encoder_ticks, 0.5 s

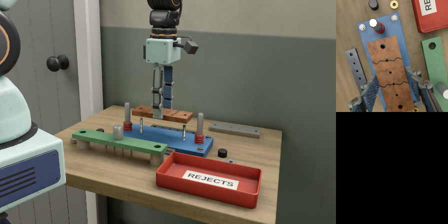R joints 8 23 9 116 -6 42 76, 460 -4 110, 1 -1 -100, -95 -31 0, 55. Torso joints 383. Base. Camera -134 -499 355, 74 59 -31, 63 -77 3
2137,2304,2148,3364,1985,2524,2915,55,383,0,0,2048

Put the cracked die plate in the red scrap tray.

2249,2186,2119,3474,2021,2529,2753,46,383,0,0,2048
